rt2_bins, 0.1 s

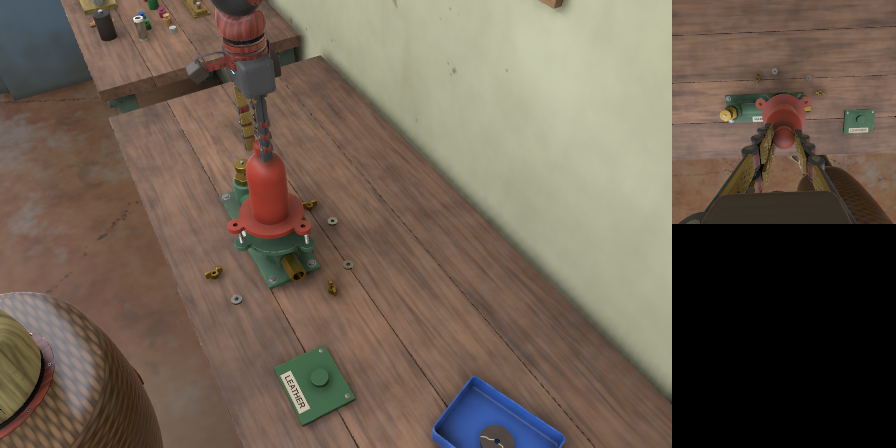R 573 33 296, 0 0 -100, -34 -94 0, 31. Camera 100 -603 902, 49 48 -72, 67 -74 -3

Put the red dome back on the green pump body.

0 128 127 127 128 128 128 213
